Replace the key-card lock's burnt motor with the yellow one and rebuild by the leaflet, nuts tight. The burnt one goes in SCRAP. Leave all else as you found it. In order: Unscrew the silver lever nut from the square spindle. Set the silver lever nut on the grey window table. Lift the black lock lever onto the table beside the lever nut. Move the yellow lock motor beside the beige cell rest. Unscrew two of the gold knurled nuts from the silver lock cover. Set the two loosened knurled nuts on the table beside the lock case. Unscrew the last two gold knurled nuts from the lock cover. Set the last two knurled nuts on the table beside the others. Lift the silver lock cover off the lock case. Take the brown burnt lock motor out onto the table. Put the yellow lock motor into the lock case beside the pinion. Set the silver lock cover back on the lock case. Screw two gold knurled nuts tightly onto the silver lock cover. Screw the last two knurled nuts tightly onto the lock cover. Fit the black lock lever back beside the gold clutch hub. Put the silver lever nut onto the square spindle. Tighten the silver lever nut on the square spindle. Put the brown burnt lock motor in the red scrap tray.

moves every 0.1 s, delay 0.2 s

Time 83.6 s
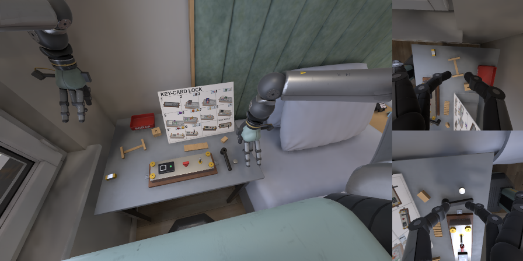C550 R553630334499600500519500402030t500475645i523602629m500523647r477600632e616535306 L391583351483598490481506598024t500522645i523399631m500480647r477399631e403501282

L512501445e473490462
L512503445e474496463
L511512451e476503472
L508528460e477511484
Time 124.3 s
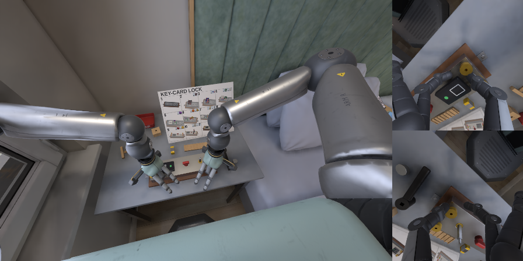C550 R518646316500600500443500418029t500474645i523602629m500520646r477602629e579539329 L454647307500600501418500557027t500527645i523398629m500482646r477397629e388545293

R485499499t500506499 L498500480t500492499m500499500
R502499512t500508499 L487499497t500491499
R520499526t500506499 L475499516t500492498
R520500516t500502499 L485500518t500498499
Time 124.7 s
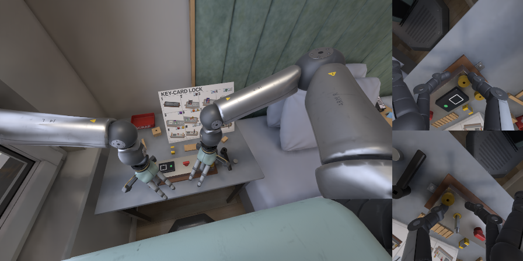C550 R512646319500600500443500418031t500474645i523602629m500522646r477602629e574539331 L451647300500600500418500557031t500528646i523398629m500479647r477397629e386545290

R510500496500503500500t500499500 L504500510t500501500
R505500485500515499500 L512499509
R502500485500529500500e500503501 L512498513t500502501
R500500491500536500500m500497499e499503501 L506499516m500505499
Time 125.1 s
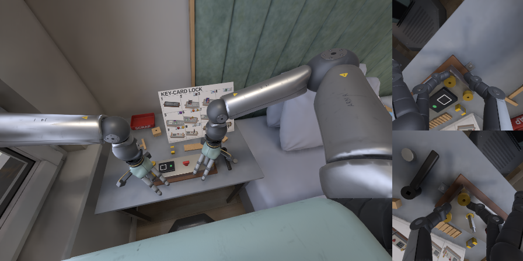C550 R517646324499600500442500419029t500478644i523602629m500525647r477602629e581540329 L446647306500600499418501557027t500522644i523398629m500476647r477397629e382545287

R500500497500534500500t500499500m500499500e500503500 L503500514t500501500m500508498
R499500498500521500500 L515500499m500509498e515498511
R499498499 L528499483m500509498e521499516
R501499499500501500500 L518498483m500504499
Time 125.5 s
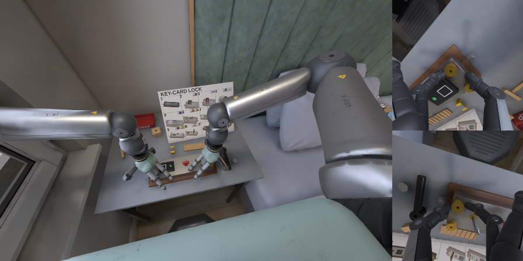C550 R517646320500600500411500454027t500477645i523602629m500522646r477602629e581541329 L449647311500600500418501557033t500523645i523398629m500473648r477397629e385545290

L496499490500503500500m500499500
L485500494500519500500
L483500495500536500500t500497499m500497501
L490499497500544500500t500497499
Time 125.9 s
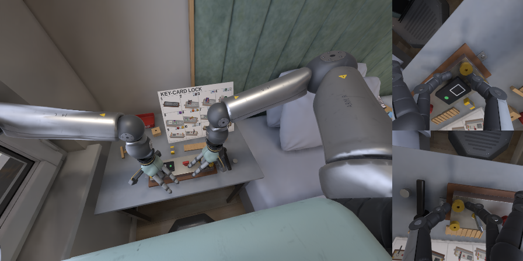C550 R517646320500600500408500460028t500477645i523602629m500522647r477602629e580541329 L454646307500600501419500559027t500526645i523398629m500481646r477397629e388544292

R500499499 L497499499500545500500e500494499
L500499500500545500500t500499500
L500500500500545500500t500500501
L500499499500546500500e505493502
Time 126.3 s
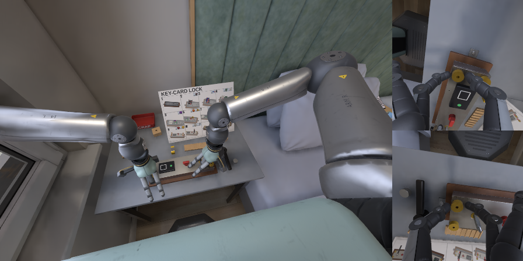C550 R517646320500600500408500460028t500477645i523602629m500522647r477602629e581541330 L450647306500600500467500594027t500523645i523398629m500479646r477397629e386543290

L500499499500542500500
L500499499500527500500
L500499499501509500500
hold
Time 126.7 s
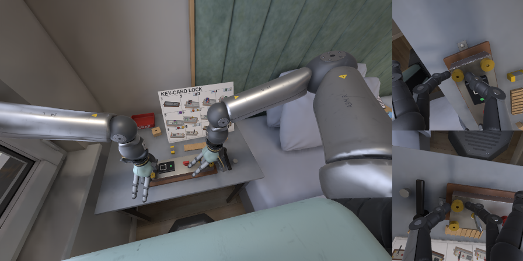C550 R517646320500600500408500460028t500477645i523602629m500522647r477602629e581541329 L450647306500600500533500594027t500524645i523398629m500478647r477397629e387540291

Lt500500499
Rt500501500m500498500 Lt500497499m500502500
Rt500505500m500495500 Lt500495500m500505500
Rt500502500m500498500 Lt500495499i500501501m500507498r500501501
Rt500508498i500497502m500489496r500498501 Lt500499500i500499500m500501500r500501500
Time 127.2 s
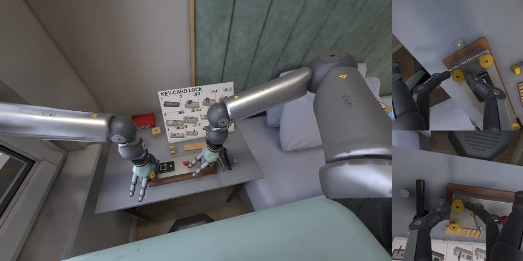C550 R517646320500600500408500460027t500477645i523602629m500522647r477602629e581541329 L450646306500600500541499591026t500523645i523398629m500479647r477397629e387540291

Rt500514495i500494505m500479491r500496504 Lt500496498i500500501m500506498
Rt500519492i500494505m500473487r500494505 Lt500489496i500504504m500517494r500502502
Ri500494505m500475488r500494505 Lt500482493i500507506m500526488r500503503
Ri500494505m500474488r500494505 Lt500481492i500506505m500527487r500505504
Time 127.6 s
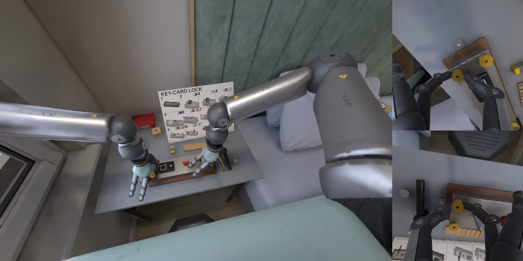C550 R517646320500600500408500460020t500480645i523599631m500517646r477600631e581541329 L450646306500600500540499591021t500521645i523397629m500481646r477400632e387540290

Ri500493504r500493505 Li500506505r500507505
R500498499i500493504r500493505 Lt500482493i500506505m500526488r500506505
R500497499501499500500i500493504 L500498499500499500500t500483493i500507505m500525488r500506504
R500498499501492500500i500493504r500495503 L500498499500492500500r500506504
